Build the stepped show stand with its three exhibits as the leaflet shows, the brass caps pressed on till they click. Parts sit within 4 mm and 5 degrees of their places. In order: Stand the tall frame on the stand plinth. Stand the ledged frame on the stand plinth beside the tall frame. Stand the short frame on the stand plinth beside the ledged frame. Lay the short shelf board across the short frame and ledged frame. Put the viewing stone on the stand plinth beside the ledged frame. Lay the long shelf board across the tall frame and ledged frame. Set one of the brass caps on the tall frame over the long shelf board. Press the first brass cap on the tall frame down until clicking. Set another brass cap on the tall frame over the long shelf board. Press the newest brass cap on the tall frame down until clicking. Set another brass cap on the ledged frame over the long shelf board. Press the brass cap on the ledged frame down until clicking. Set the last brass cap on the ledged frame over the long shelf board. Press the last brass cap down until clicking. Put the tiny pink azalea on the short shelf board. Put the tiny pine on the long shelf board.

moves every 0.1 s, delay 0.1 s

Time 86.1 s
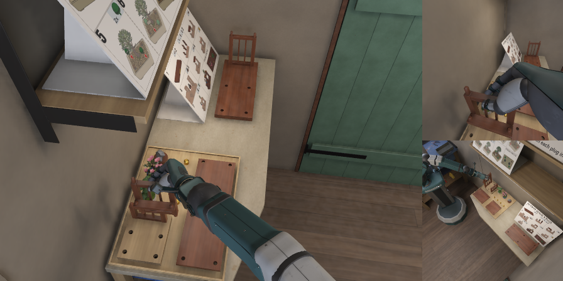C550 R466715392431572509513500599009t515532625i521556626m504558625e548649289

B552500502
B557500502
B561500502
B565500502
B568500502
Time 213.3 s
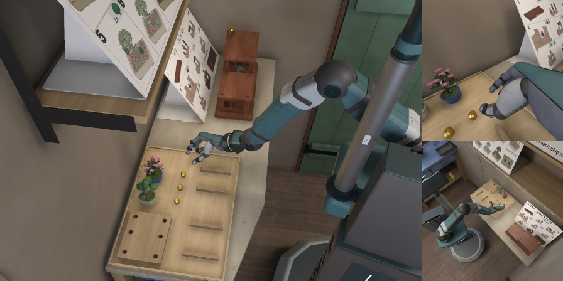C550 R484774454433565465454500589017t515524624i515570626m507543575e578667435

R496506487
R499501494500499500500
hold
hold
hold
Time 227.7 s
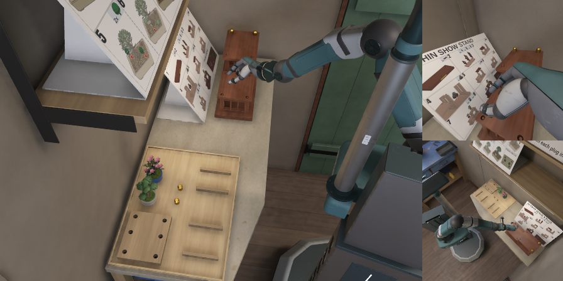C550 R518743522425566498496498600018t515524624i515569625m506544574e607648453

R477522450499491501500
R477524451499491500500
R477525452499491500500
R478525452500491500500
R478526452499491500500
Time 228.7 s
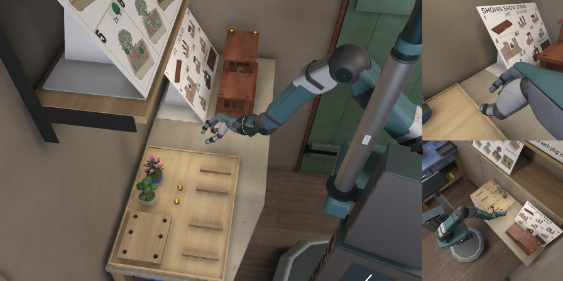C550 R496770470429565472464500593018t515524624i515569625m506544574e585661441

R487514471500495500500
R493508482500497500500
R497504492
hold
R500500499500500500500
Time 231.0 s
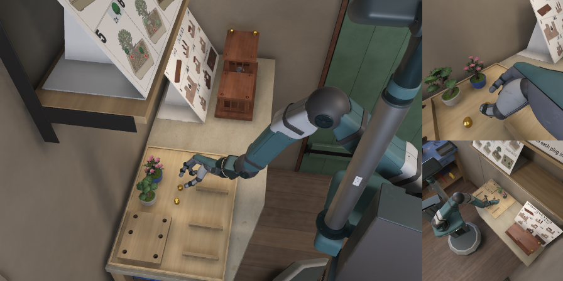C550 R480774433431565468459501591018t515524624i515569625m506544574e570664410

hold
hold
hold
hold
hold
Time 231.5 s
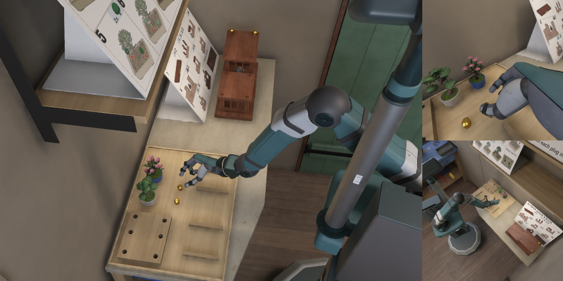C550 R480774434431565468459501591018t515524624i515569625m506544574e570664411

R500501500
R499508500
R498516499
R495520498500499500500
R493518499
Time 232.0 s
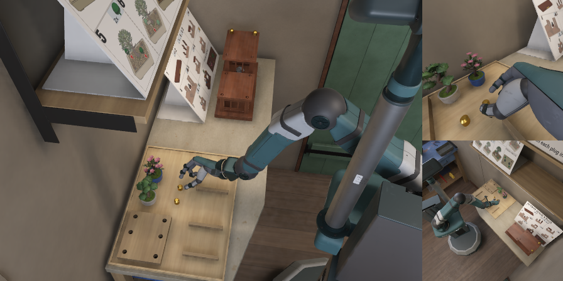C550 R480778433431565468458501591018t515524624i515569625m506544574e568667411

R492515499
R494513499500499500500
R496508499
R499503500
hold
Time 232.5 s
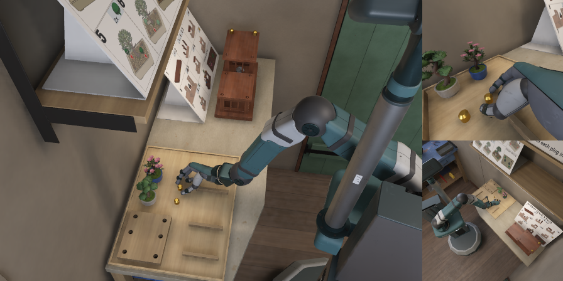C550 R476785433432565467457501590018t515524624i515569625m506544574e564674412

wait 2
Rt500504500i500495500
hold
Rt500504500i500495500
Rt500504500i500495500
Ri500495500
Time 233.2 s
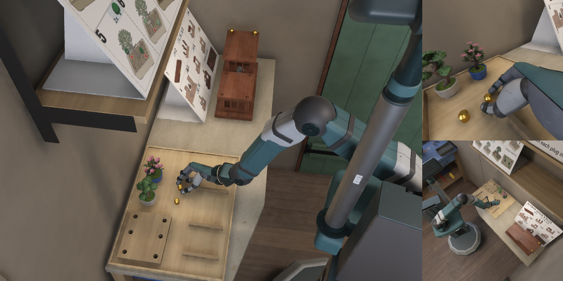C550 R476785433432565467457501590012t515528624i516565625m506544574e564674412

Rt500503500i500495500
Rt500503500i500494500
Rt500499500i500498499
Rt500505499i501494498m500500499
Rt501510497i502490496m500500497
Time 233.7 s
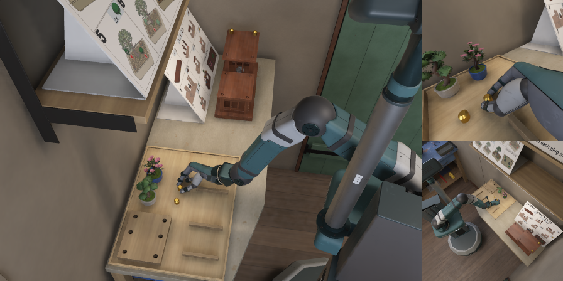C550 R476784433432565467457501590007t515530624i515560626m506544574e564674412

Rt501514496i502489496
Rm500500497
Rt501513496i501489496m500500497
Ri502488496m500500497
Rm500500497
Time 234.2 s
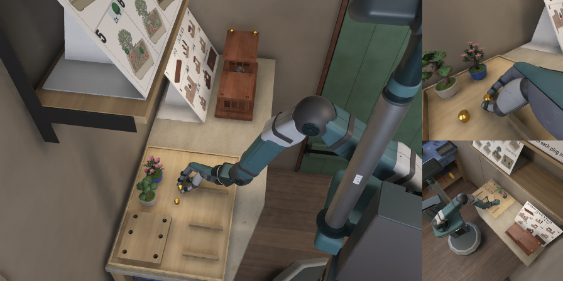C550 R476785433432565467457501590005t515531624i516559625m506544570e564674412

R500498500
R501489501500500500500m500500497
R502480505500501500500
R507476519500504500500t502512497m500500497
R513478533500506500500
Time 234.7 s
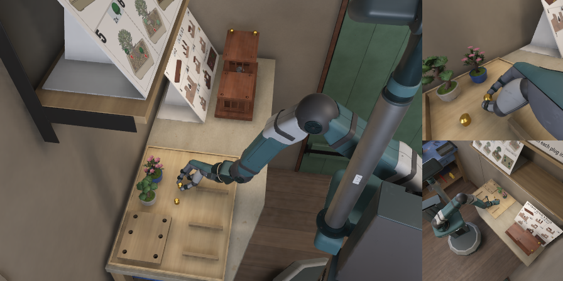C550 R477779434431565468458501591005t515532624i516559625m506544566e567669412

R516480543500508500500m500500497
R517481548500509500500
R518481549500509500500
R519482550500509500500
R519482550500509500500
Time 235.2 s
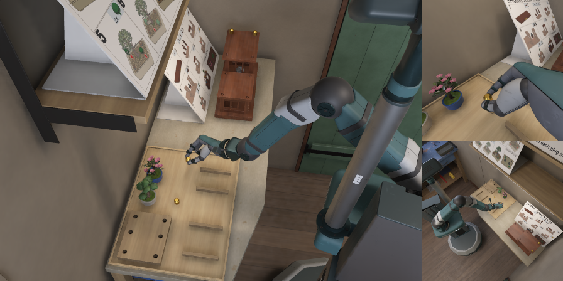C550 R484770455427565477471501596005t515531624i516559625m506544563e574663419

R518481550500509500500
R518481550500509500500
R519482550500508500500
R519482551501508500500
R519481551501508500500
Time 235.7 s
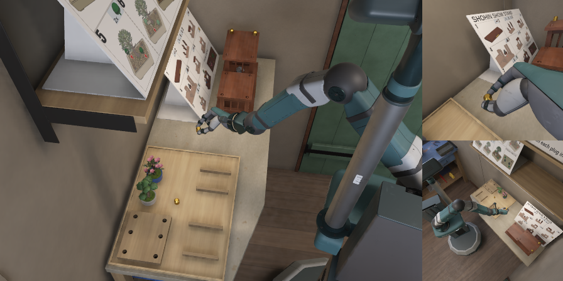C550 R493759484425565490488501599005t515531624i516559625m506544563e584659427

R519482550500508500500
R519482550500508500500
R519482550500508500500
R519481550500508500500
R519482550500507500500
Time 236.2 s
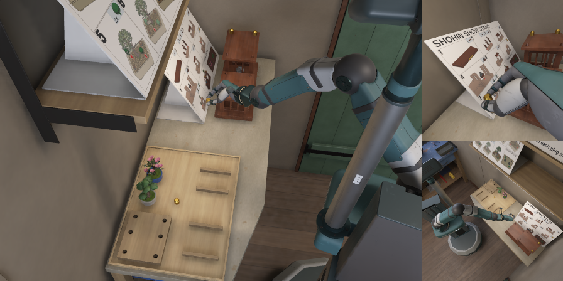C550 R501751507424565500501501600005t515531624i516559625m506544563e589659433

R519482550500507500500t503513496i501489496m500501500
R519482550500507500500
R520481550501507500500
R520481550501506500500
R519481550500506500500
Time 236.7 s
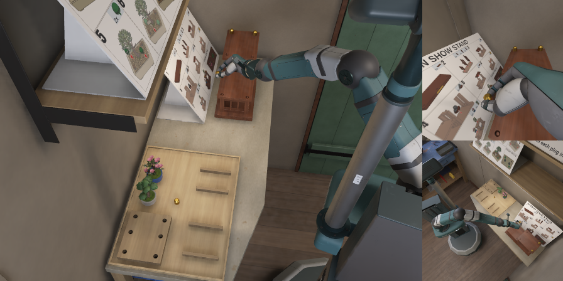C550 R510742533425565509513501599005t516532624i516559625m506545563e593662441

R518483547500506500500
R517485542500505500500
R513494531501504500500
R508503519
R504505509t500512496i502488496
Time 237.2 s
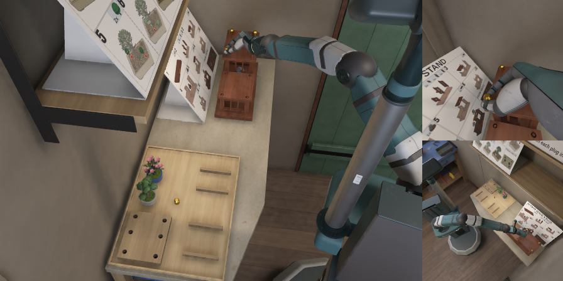C550 R517734555426566516522501597005t517532624i516559625m506545563e596670449

hold
hold
R501500500
hold
hold
R500503499500499499500
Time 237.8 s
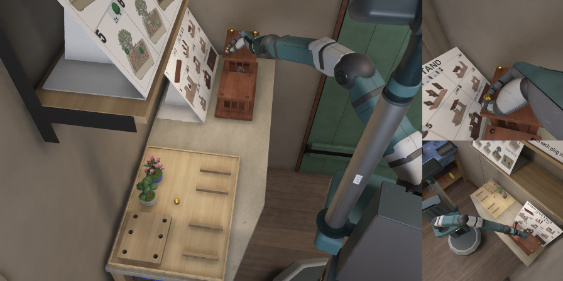C550 R518736558426565517523500597005t516532624i516559625m506545563e596672450

R500506499500499498500
R500507499500499498500
R500505500
R500504500
R500504500
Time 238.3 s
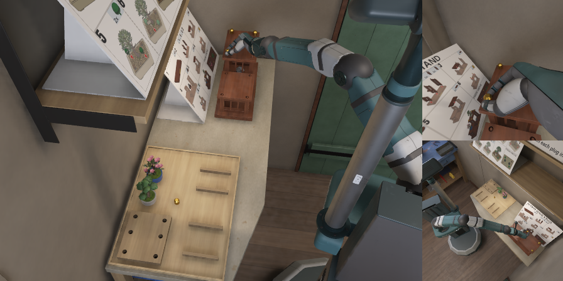C550 R518738558428567516522500598005t516532624i516559625m506545563e596673451

hold
hold
hold
Rt500506498i501494498
Rt501500500i500499500
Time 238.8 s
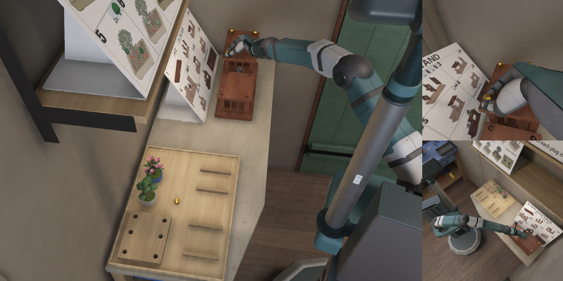C550 R518739558428567516522500598005t516532624i516559625m506545563e595674451

Rt500498500i500502500
Rt500496500i500504500
Ri500504500
hold
Ri500503500m500498503
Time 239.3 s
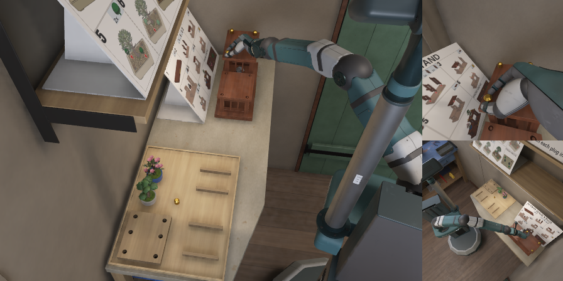C550 R518739558428567516522500598012t516527624i516564625m506545563e595674451

Rm500499504
R500497500m500500506
R500492500i499501500m500500504
R500487499m500498505
R501486498m500499504
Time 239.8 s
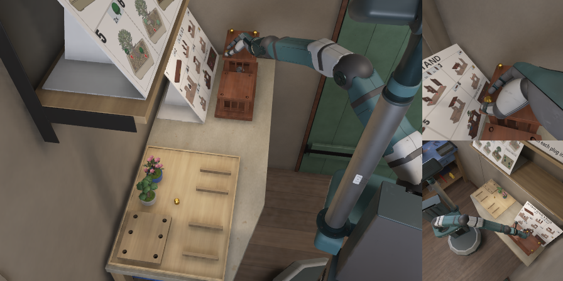C550 R518736558428567516522500598013t516527624i515566625m506543570e596672450

R501490498m500500505
Rm500500502
Rm500501502
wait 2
Rt499503501i500495500
hold
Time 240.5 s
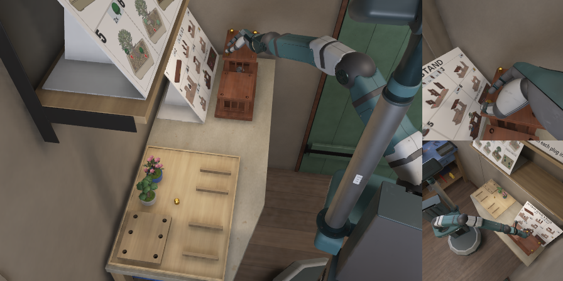C550 R518734557428567516522500598013t516527624i515567625m506544574e596671450

Rt500504500i501494500
Rt500505500i501494500
Rt500505500i500495500
Rt500504500i500494500
Rt500505500i501494500
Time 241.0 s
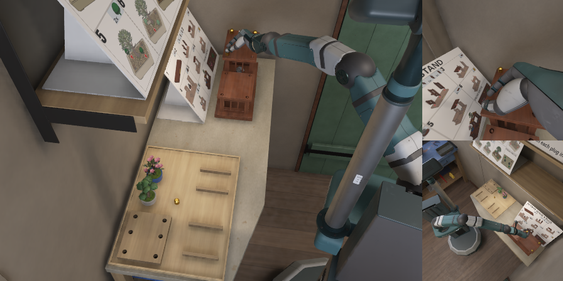C550 R518734557428567516522500598003t515533625i516558626m506544574e596671450

Rt500505500i501494500
Rt500505500i501495499
Rt500505500
Rt500503500
Rt500505498i500494498m500500499
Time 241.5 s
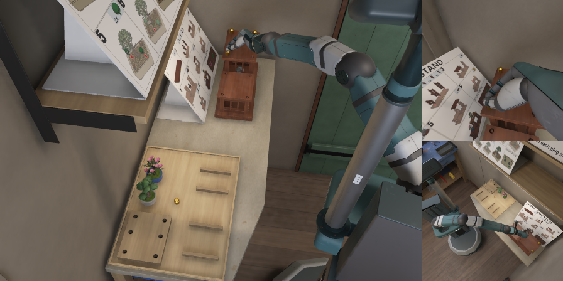C550 R518734557428567516522500598000t515539625i517551625m506544574e596671450

Ri500495498m500500497
R500500500
R500501500i501496499m500500497
Rm500500497
R500501500i501495499m500500497
R500502500
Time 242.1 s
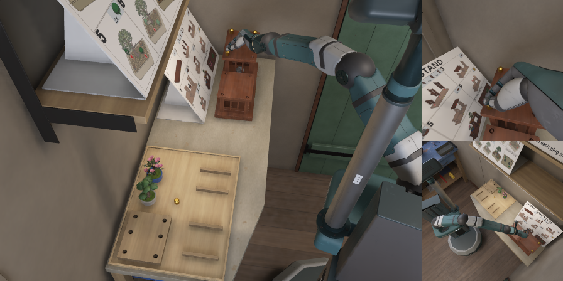C550 R518734557428567516522500598000t515540624i517551626m506544570e596671450

R500503500
R501504500i500497499
R501504500
R500505500
R500506499i501497499
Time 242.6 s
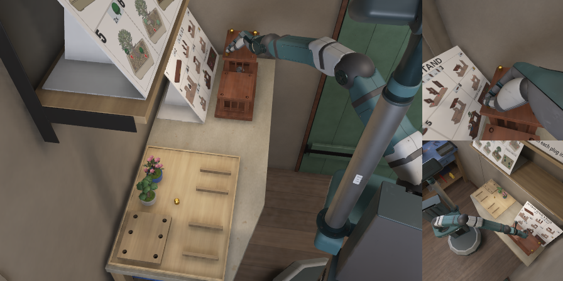C550 R518736557428567516522500598000t515539624i517550625m506544569e596672450

R500507499t501509497i502493497
R500509500t501514495i502488495m500500498
R500511500t501515495i502487495m500500497
R500511500m500500497
Rm500500497
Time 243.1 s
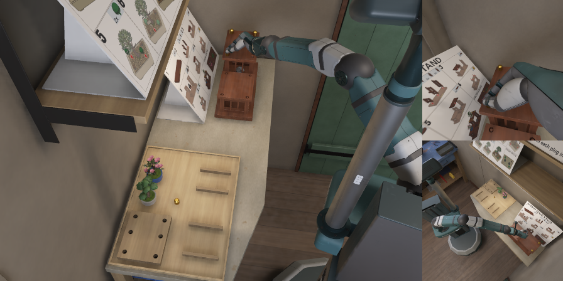C550 R518737557427566517522499598000t517539624i519548625m506544567e596672450

Rt498512496i497491496m500501498
Rt498508498i495495498m500501500
Rt499509498i497494498m500500502
Ri500494497
R504507500t501511497i501494498m500499502
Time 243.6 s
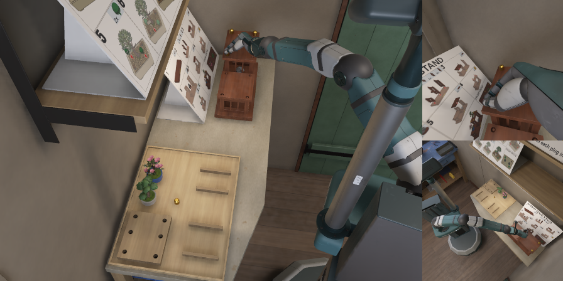C550 R517737557427566517522499598000t515538625i518548625m506545565e595673450

R503495498t501504498i500501500m500500503
R502485494499499499500t500492499i498513501m500500506
R496488479500498500500t500485499i497521501m500500506
R489500462500496500500t500486500i497518500m500500505
R485511453500495500500i499511499
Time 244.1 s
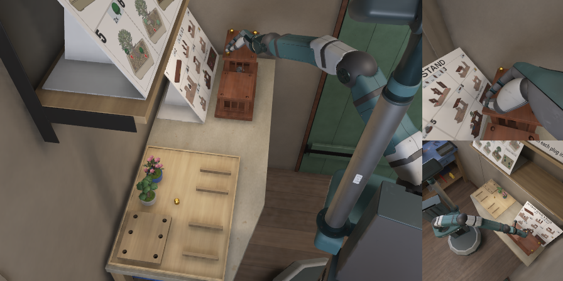C550 R517733551427567515520499598008t515530624i516563626m506544572e596666446

R484516452500494500500
R484517451499494500500
R484517450499494500500
R483517449499493500500
R483517450500493500500
